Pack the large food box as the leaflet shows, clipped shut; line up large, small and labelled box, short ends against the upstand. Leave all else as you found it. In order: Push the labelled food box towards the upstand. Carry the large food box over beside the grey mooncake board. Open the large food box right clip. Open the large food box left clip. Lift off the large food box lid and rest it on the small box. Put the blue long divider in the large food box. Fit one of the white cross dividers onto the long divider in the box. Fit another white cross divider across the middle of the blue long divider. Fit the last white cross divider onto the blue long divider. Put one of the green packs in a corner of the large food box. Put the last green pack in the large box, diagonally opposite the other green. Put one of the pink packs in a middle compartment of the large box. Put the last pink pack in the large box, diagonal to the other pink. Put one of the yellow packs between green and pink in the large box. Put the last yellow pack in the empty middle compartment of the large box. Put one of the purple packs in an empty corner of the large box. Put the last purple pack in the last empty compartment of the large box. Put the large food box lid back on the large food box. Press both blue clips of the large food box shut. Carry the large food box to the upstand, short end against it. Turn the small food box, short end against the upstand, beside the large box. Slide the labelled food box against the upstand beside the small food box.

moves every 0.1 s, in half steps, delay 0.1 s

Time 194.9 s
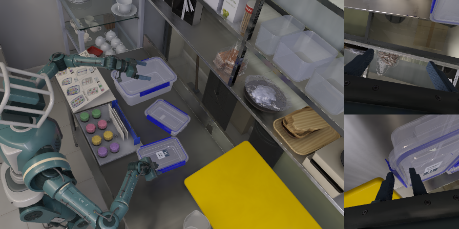C549 R529856460554572543459478588030e475808365 L504795578589538524473501596110e384792579

hold
R501506498
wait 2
R525504508
R549504518
R560504524
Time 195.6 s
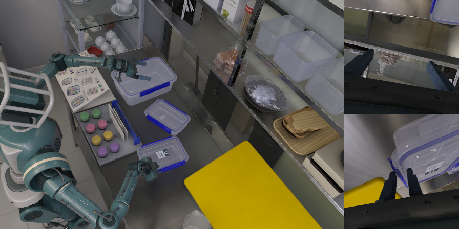C549 R531855460554573543458479588022e476808366 L504795577589538524473501596110e384792579

R558504523500498500500e521500538
R558504523
R559504521
R559504521500498500500
R561504522
